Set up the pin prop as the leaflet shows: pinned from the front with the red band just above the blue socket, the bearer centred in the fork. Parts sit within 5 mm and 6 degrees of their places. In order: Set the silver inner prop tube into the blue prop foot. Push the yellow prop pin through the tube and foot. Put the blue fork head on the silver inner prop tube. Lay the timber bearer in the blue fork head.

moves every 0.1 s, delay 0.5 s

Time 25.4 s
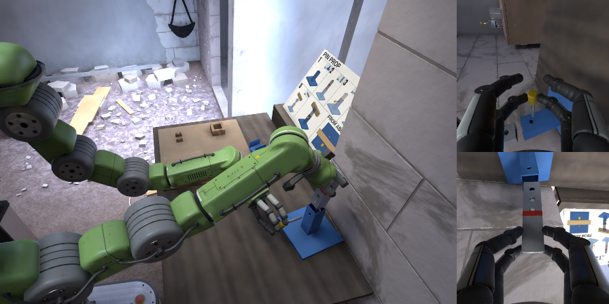C542 R570638380561571534459491591027t519479646i518522646m482522646r482478647e464616326 L538678369556534425486594532032t518524647i518476647m482486644r482515645e426660401

R499502498
R501500497
R503499497
R502499497
R500500498i501465483m501466484r501532486
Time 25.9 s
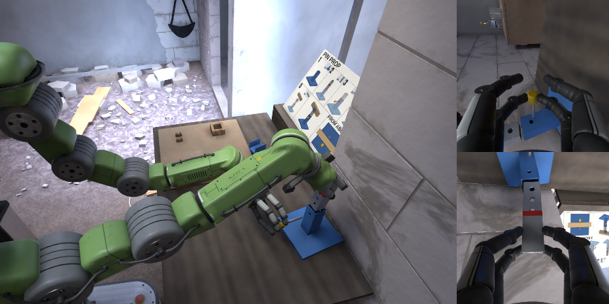C542 R570641380560572534460491591027t519479646i518522646m482522646r482478647e464616326 L538678369556534425486594532032t518524647i518476647m482486644r482515645e426660401

R499502499i501466483m501466483r501532485
R499503499
R498504499499500499500
R496503500499500498500i501466484m501466483r501532485
R495502501499500497500t499526488i501466484m501466483r501533485
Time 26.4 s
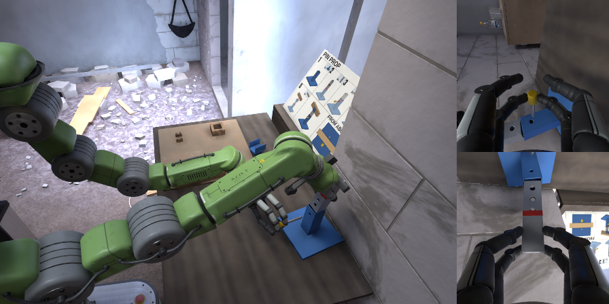C542 R571641379560572534460490591027t519479646i518522646m482522646r482478647e465615326 L538678369556534425486594532032t518524647i518476647m482486644r482515645e426660401

R495501500499500496500i501466484m501466483r501532485
Ri501466484m501466484r501532486
R498499499i501466484m501466483r501532485
Ri501466484m501466483r501532485
Ri501466484m501466483r501532485
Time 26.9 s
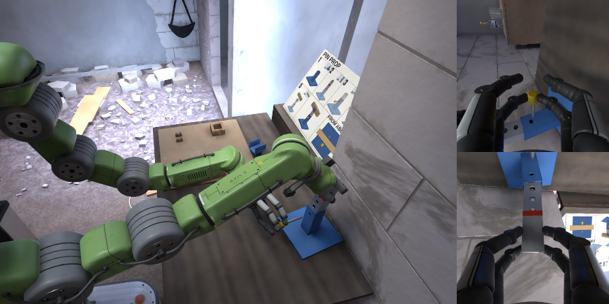C542 R570643379561572534459492591027t519479646i518522646m482522646r482478647e465617326 L538678369556534425486594532032t518524647i518476647m482486644r482515645e426660401

R498500499499500499500e499498501 L500499499
R494505501498500496500e493507501 L501499500500500499500
R492512502498500494500 L502499500
R492516502498500494500 L504500500500499498500
R494515501498500495500 L506499500
R496517500 L505499501500499498500
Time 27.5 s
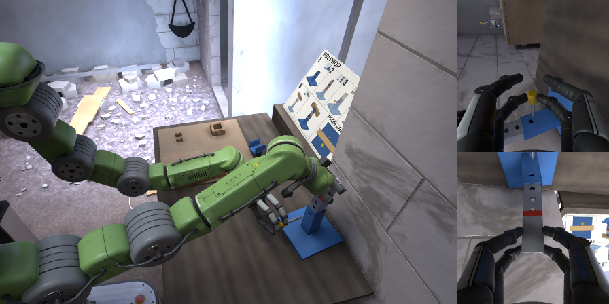C542 R570644380563571533459493591027t518479646i518522646m482522646r482478647e463620326 L538678369556534425486594532032t518524647i518476647m482486644r482515645e426660401

R498517500 L505499501500499498500
R498514499500500499500 L503500500500499498500
R498511499 L502499499
R498507499
R499502499
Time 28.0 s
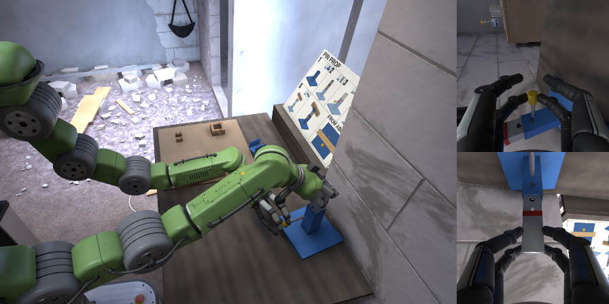C542 R567653381568567530459500591027t518479646i518522646m482522646r482478647e457628326 L541678370558532425489594531032t518524647i518476647m482486644r482515645e428659401

L499499500
hold
hold
hold
hold
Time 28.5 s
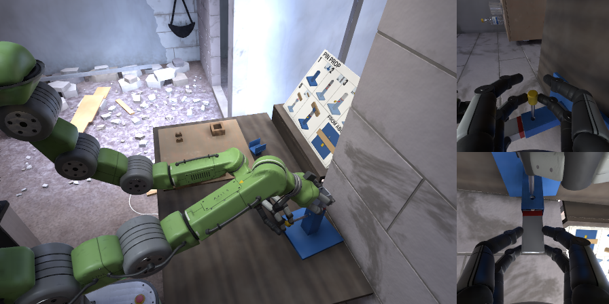C542 R567659381569566530459501591027t518479646i518522646m482522646r482478647e456631326 L542678370559531426490594531032t518524647i518476647m482486644r482515645e429658401

hold
R498497500
hold
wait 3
R499499499 L501498500
L504498501
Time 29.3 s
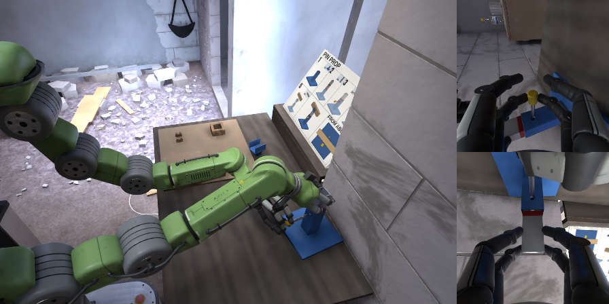C542 R567659381569566530459501591027t518479646i518522646m482522646r482478647e456631326 L542678370559531426490594531032t518524647i518476647m482486644r482515645e429658401

L504498502
L504499502
L504498502
L504499501
L504499501
L503499501
L503499502
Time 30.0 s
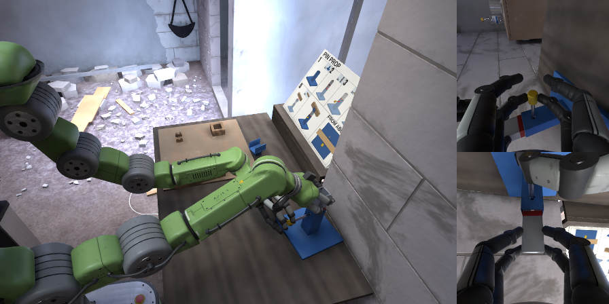C542 R567659381569566530459501591027t518479646i518522646m482522646r482478647e456631326 L544678371559531426490594531032t518524647i518476647m482486644r482515645e431657402

L504498502
L504498501
L503499501
L503499501
L503500501
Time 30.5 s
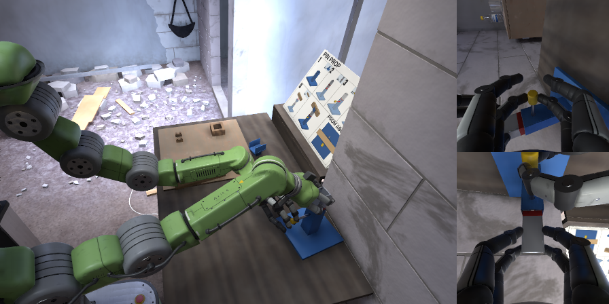C542 R567659381569566530459501591027t518479646i518522646m482522646r482478647e456631326 L547678372559531425490595531032t518524647i518476647m482486644r482515645e434655402

L504499502
L504498502
L504499501
L504498501
L503499501
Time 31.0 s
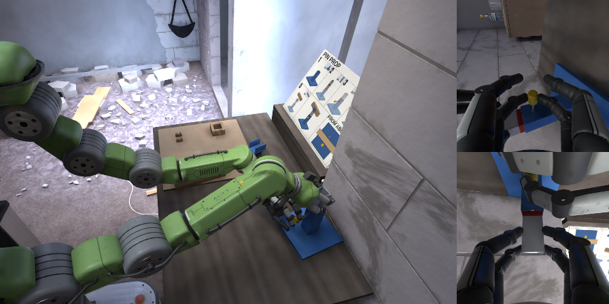C542 R567659381569566530459501591027t518479646i518522646m482522646r482478647e456631326 L550678373559531425490595531032t518524647i518476647m482486644r482515645e437653403

L504498502
L504499502
L503499501
L503499501
L504498502
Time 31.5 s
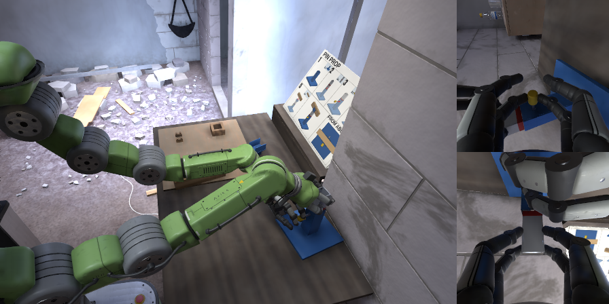C542 R567659381569566530459501591027t518479646i518522646m482522646r482478647e456631326 L552678374559531425490594531032t518524647i518476647m482486644r482515645e440651404

L503498502
L502498501
L501499500
hold
hold
